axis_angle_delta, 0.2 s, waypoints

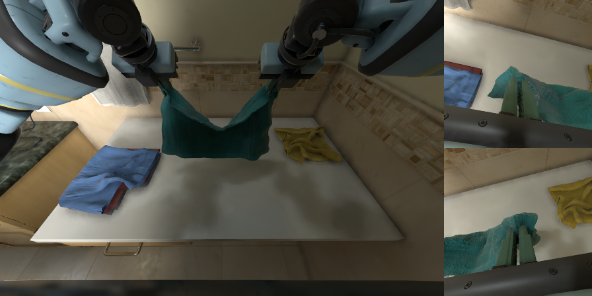R 580 -133 1161, 63 1 -78, 1 -100 0, 6. L 584 152 1162, 63 0 -78, 1 -100 0, 4. Base. Head 0 46. Camera 188 0 1329, 70 0 -72, 0 -100 0

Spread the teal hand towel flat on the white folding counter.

right position: 2.1 -1.0 -0.7; rotation: 0.01 -1.00 0.00 2.1; gripper: 0.7
left position: 2.0 0.3 -0.7; rotation: 0.01 -0.99 0.14 2.0; gripper: 0.0
base: 0.0 0.0 0.0
